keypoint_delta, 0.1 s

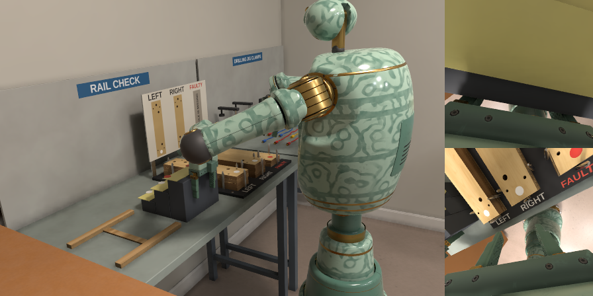R 167 422 1559, -25 95 -18, 76 31 57, 60. L -97 535 1272, -5 100 4, 55 0 84, 90. Base. Camera 623, -2 29 96, 100 6 0

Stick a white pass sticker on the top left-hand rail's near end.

R497501502501501499501500499 L486499508492499505493498504 B500500500
